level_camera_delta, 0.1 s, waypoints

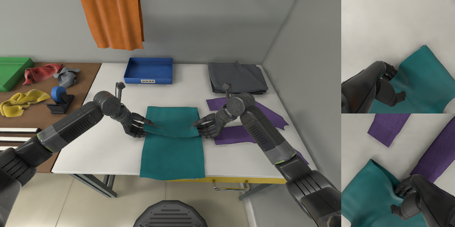R 118 587 380, -86 51 1, 50 85 15, 32, tips 15 24 124, 21 70 125, 4 70 125, -12 70 122, -28 72 109. L -95 586 382, 86 50 0, 50 -85 -16, 32, tips 15 -23 124, 21 -70 125, 4 -70 125, -12 -71 121, -28 -72 109. Base. Head 0 52. Camera 1438, 0 79 61, 100 0 0

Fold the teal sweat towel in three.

R521499499500500500499t500500500i500500500m500500500r500500500l499500501 L479500499500500500501t500499500i500500500m500499500r500500500l500500500 B500500500 E500496
